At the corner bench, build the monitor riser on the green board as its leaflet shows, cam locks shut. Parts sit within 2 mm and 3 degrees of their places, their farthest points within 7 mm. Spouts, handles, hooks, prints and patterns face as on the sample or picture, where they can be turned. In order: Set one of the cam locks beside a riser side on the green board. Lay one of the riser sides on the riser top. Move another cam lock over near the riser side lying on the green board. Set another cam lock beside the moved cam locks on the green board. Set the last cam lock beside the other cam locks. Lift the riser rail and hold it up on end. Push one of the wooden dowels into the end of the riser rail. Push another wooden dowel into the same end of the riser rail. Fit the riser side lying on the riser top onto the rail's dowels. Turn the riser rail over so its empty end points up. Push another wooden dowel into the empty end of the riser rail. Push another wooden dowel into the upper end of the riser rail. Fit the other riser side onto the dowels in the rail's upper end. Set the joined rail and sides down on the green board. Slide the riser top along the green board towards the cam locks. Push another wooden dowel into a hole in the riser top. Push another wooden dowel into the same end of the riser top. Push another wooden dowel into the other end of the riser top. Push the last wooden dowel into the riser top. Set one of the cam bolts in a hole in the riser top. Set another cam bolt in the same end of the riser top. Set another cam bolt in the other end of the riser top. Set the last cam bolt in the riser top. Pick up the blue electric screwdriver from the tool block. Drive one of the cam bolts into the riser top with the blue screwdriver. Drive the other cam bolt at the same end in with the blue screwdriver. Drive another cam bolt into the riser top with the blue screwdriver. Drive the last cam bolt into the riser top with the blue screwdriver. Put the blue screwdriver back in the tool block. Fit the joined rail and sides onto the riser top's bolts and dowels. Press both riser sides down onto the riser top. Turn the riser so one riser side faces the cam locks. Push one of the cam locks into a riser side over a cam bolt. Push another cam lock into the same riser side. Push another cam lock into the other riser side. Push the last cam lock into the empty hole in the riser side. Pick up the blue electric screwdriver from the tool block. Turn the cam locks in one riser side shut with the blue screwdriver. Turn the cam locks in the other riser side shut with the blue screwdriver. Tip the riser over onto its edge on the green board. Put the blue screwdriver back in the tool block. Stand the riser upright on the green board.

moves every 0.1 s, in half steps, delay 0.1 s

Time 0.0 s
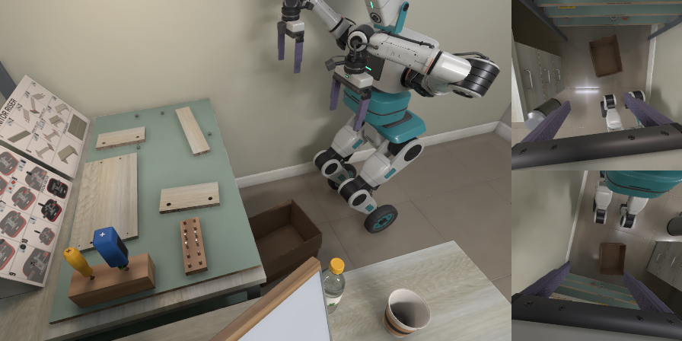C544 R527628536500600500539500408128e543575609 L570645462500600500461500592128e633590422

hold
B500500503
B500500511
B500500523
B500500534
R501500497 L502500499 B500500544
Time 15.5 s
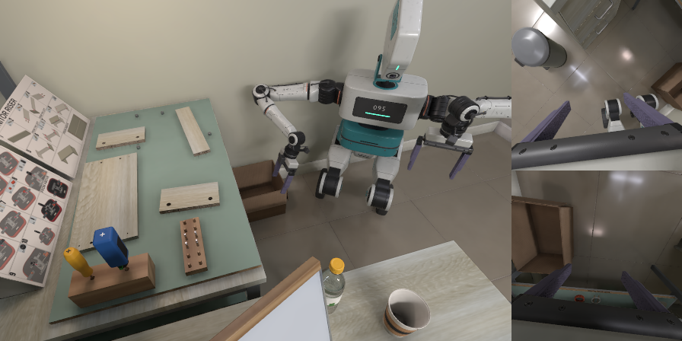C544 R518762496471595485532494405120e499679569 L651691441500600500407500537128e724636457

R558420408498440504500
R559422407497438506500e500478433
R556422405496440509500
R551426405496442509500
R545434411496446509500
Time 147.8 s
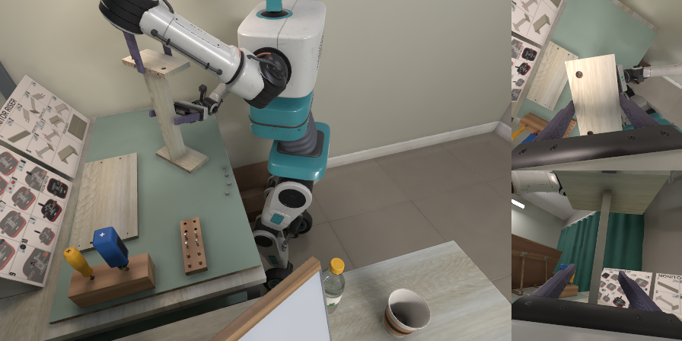C544 R412638462455465418412500548104e488633570 L417595470499600500555501584100e439535399

R500500500500500500460
R498500501500500500460
R498500501500500500460
R500500500500500500460
R500500500500500500464
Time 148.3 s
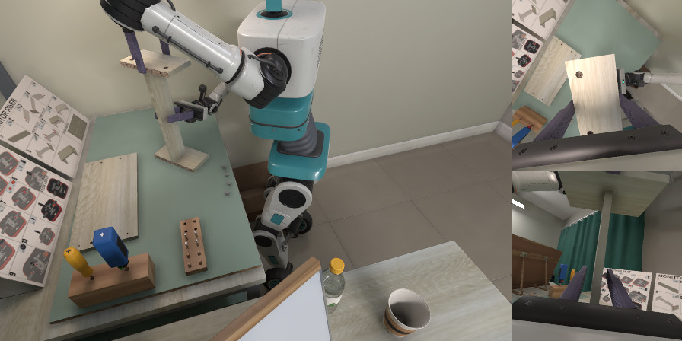C544 R412638462455465418412500548037e488633570 L416595470500600499549501587100e440534399

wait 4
L500498500500500500500
hold
hold
hold
L500500500500500500520
hold
hold
hold
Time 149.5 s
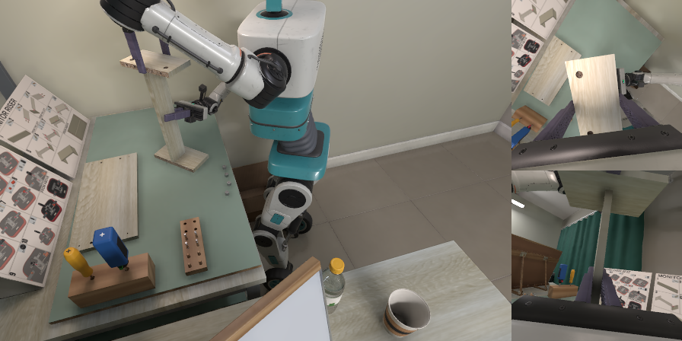C544 R412638462455465418412500548016e488633570 L416595470500600499548501588100e440534399

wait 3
L500502500
L501496502
L500484500502498499500
L499466498
L495450496501498502500
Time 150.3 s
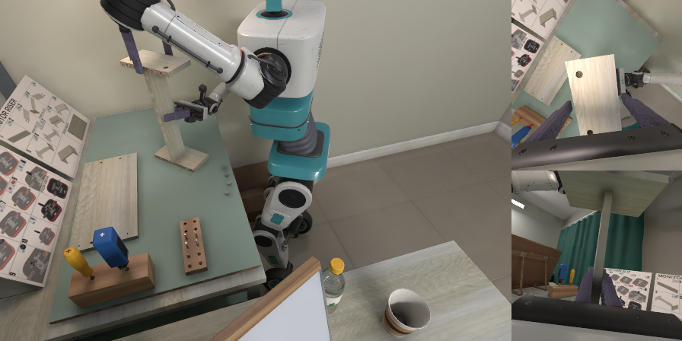C544 R412638462455465418412500548016e488633570 L416594470500600500548500588120e440534399

L486444487500496507500
L460454468502490515500e521482476
L438468450504484523500e521488457
L430486439504484523500e514500448
L425496435506484522500e509510444
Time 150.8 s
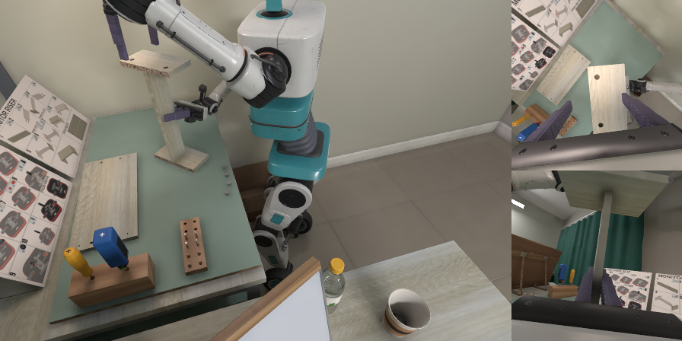C544 R412638462455465418412500548016e488633570 L408581463489599502541503591120e444530395

L414498425507482524500e510516438
L408502417508482525460e512520437
L410508421508484525500
L423524432506486522500
L444556452505488516500
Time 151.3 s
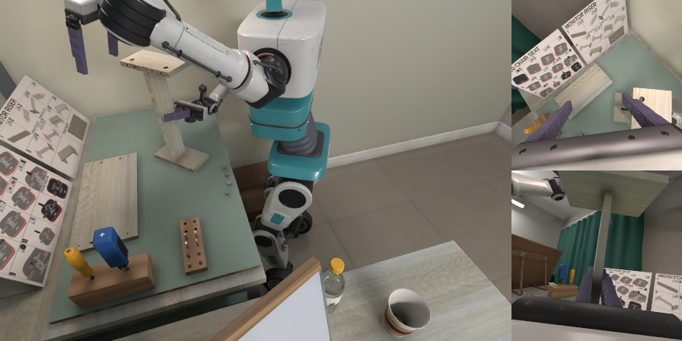C544 R412638462455465418412500548016e488633570 L383582441465593505523504597110e447537375

L465588472504492511500
L481610483502496508500e492538467
R502498499 L490618492503498505500e491536477
R502488499 L493622495502498503500e487538482
R500472500502500499500 L491624493502498503500
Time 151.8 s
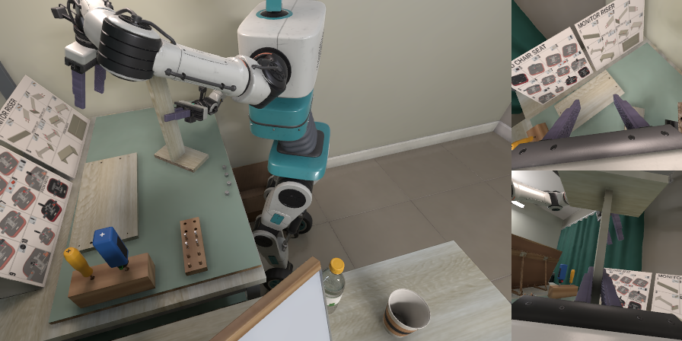C544 R412638462455465418412500548016e488633570 L375606434457590506518502598080e446546368

R498450504503500498500 L493622492502498503500e478560485
R493446509506500494500 L493622492502498503500
R490468518511502487500 L492622491502498503500e478566494
R483488531517506478500 L490620492502498503500e479568496
R479502540522508471500 L491622493503498505500e478564506
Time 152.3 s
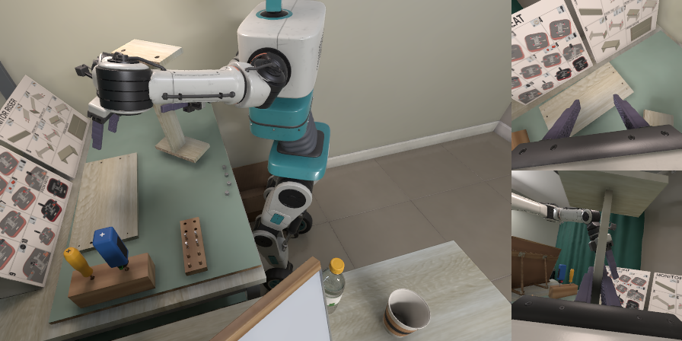C544 R410629464452475416413503549016e489627577 L373641432454589506515501599080e440561365

R478506545526508469500 L491618493503498505500e483566503
R475508552526508469500 L493614492502498503500e483570510
R473508557524510470500 L493600492500498504500e487556510
R472508563524512470500 L495570496500498504500e489536513
R471506566527512470500 L498538497
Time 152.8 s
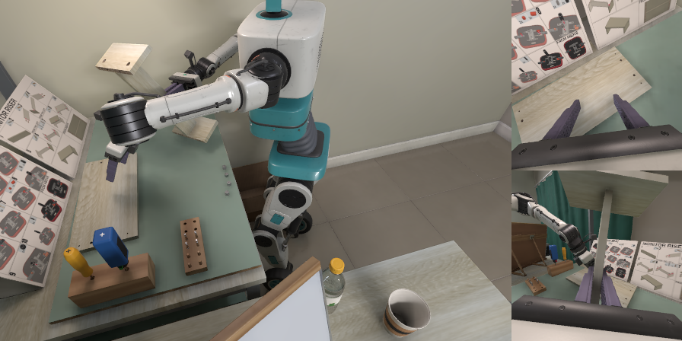C544 R404632477443515419421517559016e489608589 L370673430451587506513500599080e434579367

R470506568527512470500 L499514498
R468504572527516470500e480370493
R467502575529518471500e488418488
R472502572529516471500e494446490
R474502571526516473500e488460484 L502500499
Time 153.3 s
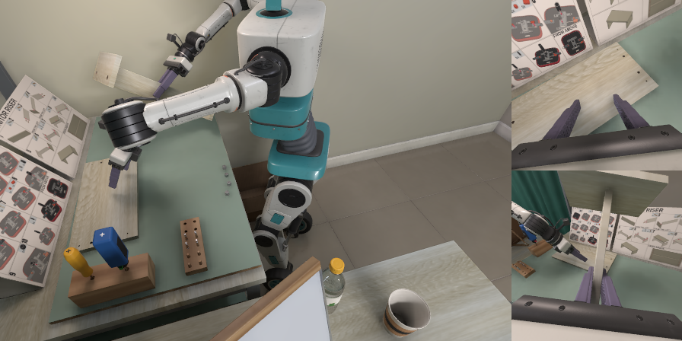C544 R396636497443553437437521575016e484575590 L370678430450586506513500599080e434581368

R473506569524518474500e483462480
R477520567525520476500
R480544560526520478500
R484578549523516480500
R489606541521514481500
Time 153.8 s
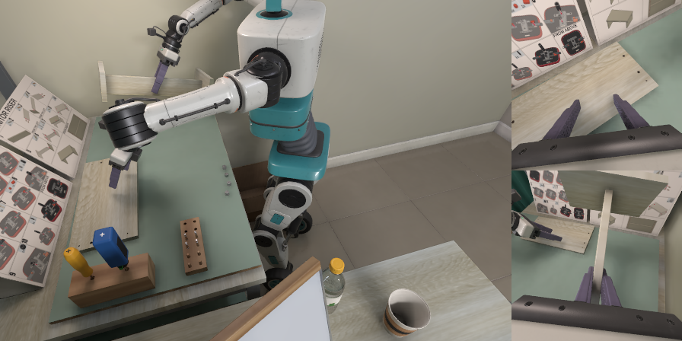C544 R389645516455583467458513590016e475567581 L370678430450586506513500599080e434582368

R490620538522516482500
R492616535521514485500
R496602525516510488500e458540455
R497582518511508491500e469536463
R499558510e482526478
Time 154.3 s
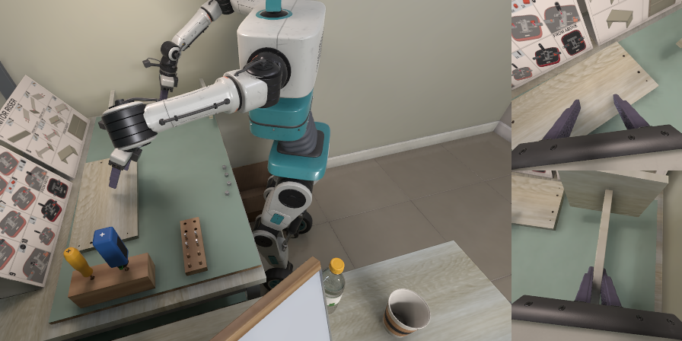C544 R387674525465593487470502596016e465576571 L370678430450586506513500599080e434581368

R502540503
R500528500501500502500
R503526501
R502516499
R500508500
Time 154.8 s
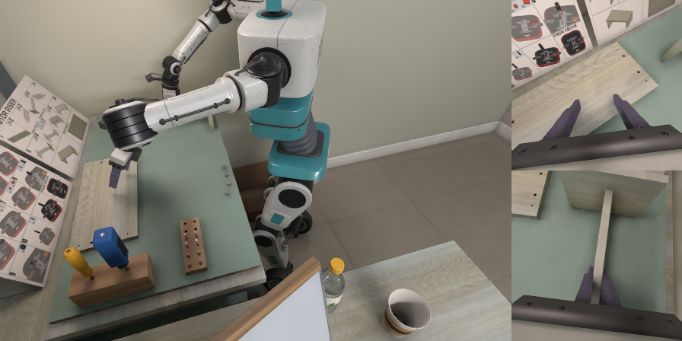C544 R386686526466594490473500596016e462582567 L370678430450586506513500599080e434582368

hold
hold
L500506500
L500514500
L500524500
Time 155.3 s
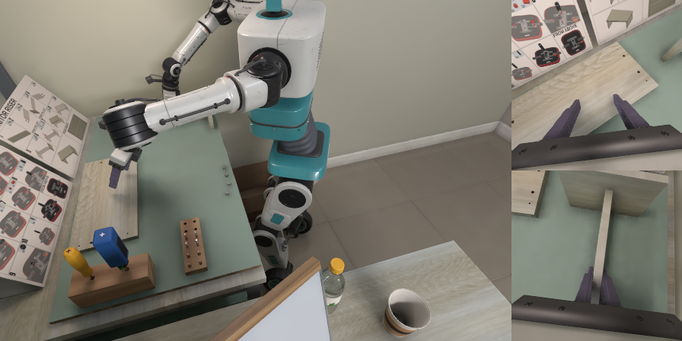C544 R386687526467594491473500596016e462583567 L370678430450586506513500599080e434582368

L500530500
L499534503
L501536502
L500530500
L502532496
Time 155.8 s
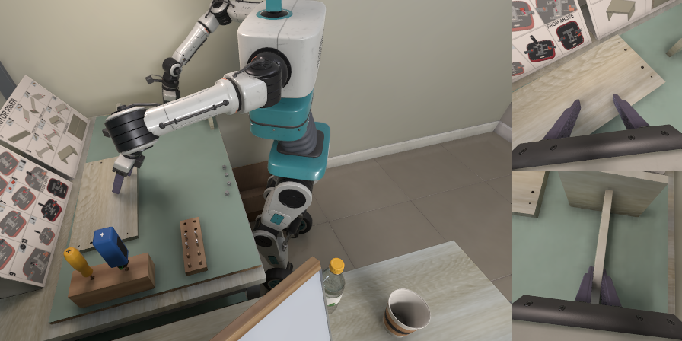C544 R386687526467594491473500596016e462583566 L370685430450586506513500599079e433586370

L506534499500500496500
L513534499500502496500
L531534501500506496500
L550534503499512494500
L569534504499514491500e510504485
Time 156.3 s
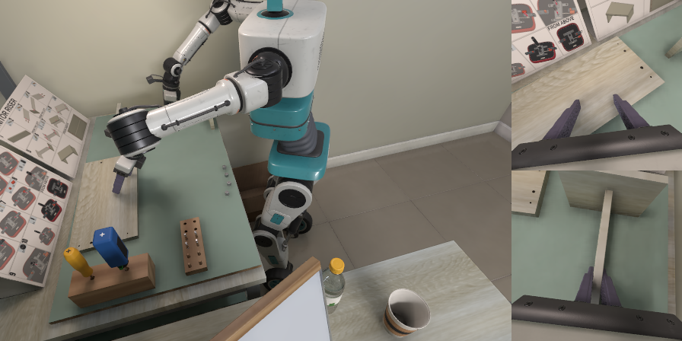C544 R387687526466594491472500596016e462583567 L370685430447585507514500599080e433587369

L574536500499514491500
L576536499498512489500
L581536499497514488500e519522477
L582536498497514488500
L579536496496512486500
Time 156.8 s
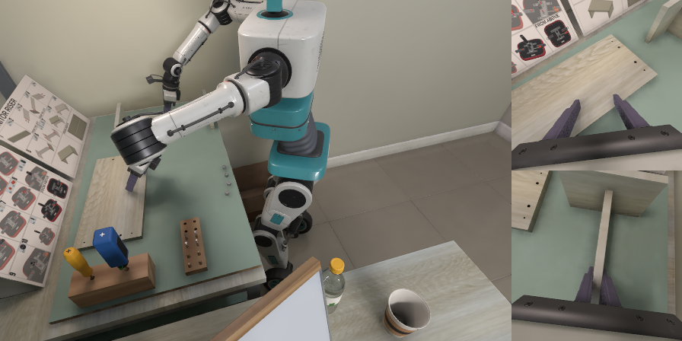C544 R387687526466594491472500596016e462583567 L384685433447583515527500596079e438589362

L580536497496512486500
L581534499499510487500
L576534499501508486500
L566532498503506485500
L555532498503504485500
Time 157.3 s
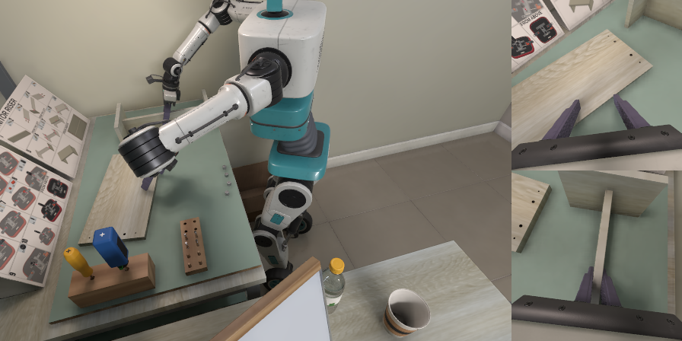C544 R387687526466594491472500596016e462583567 L398686434448584518539504592081e442591358

L536528498504502486500
L529516497
L527498498
L517474497e511476487
L503452501
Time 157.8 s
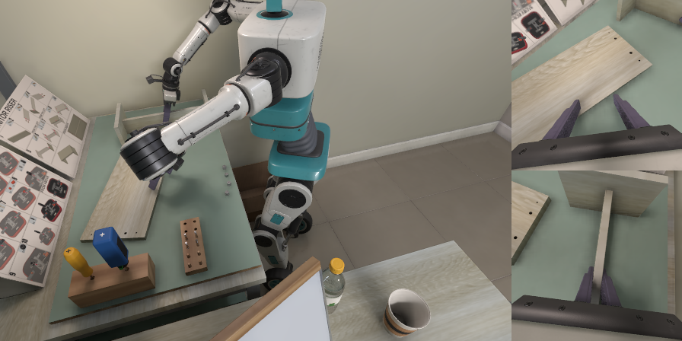C544 R387687526466594491472500596016e462583567 L405685433453586519542502591080e444590356

L500458500
L500474500
L498488501
hold
hold
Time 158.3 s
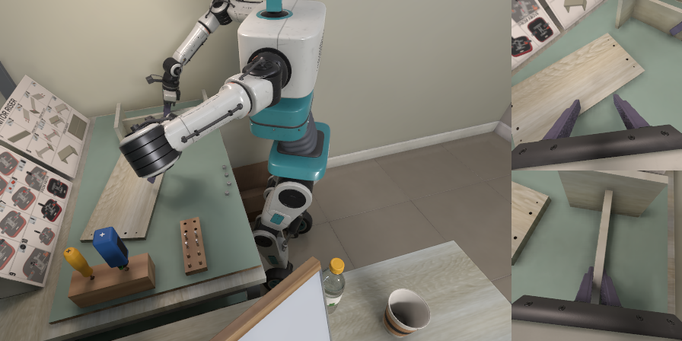C544 R386687526466594491472500596016e462583567 L406677434455587520541500591080e446585353

hold
L485502497501496497520
L465502495500492496500
L435504492499486491500
L410506488499480487500e464482537
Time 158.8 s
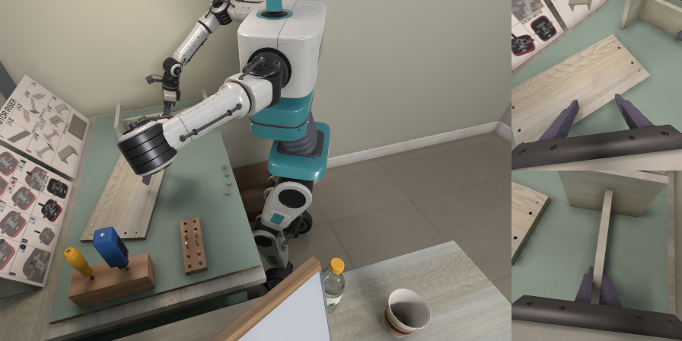C544 R386687526466594491472500596016e462583567 L400677433456588518537499593098e445585354

Re498500501 L393504484498476485500e457480549
L386504483497474483500e456488556
L384506484497474483500e456498563
L386506483496474486500e453508574
L390504483496474489500e456512579
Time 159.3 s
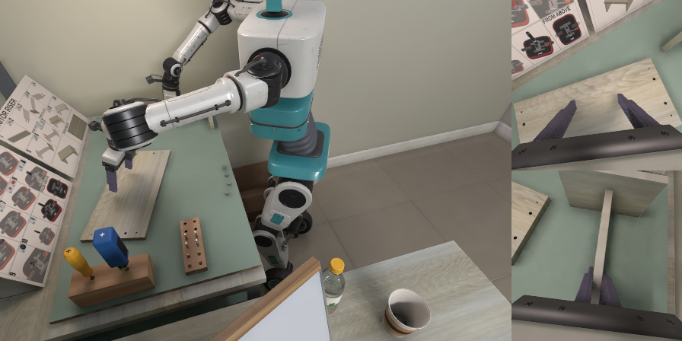C544 R386687526466594491473500596016e462583567 L366678428468595506511497599100e431582372

L399504482494476490500
L426504488496482493500
L457504490498488497500
L480502493497494499500
L494502497
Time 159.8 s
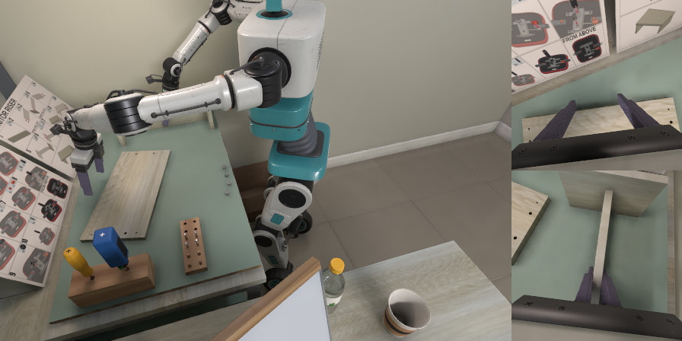C544 R386687526466594491473500596016e462583567 L349679425474597500497499600100e425586386

hold
hold
L500508500
L500516500
L502528499
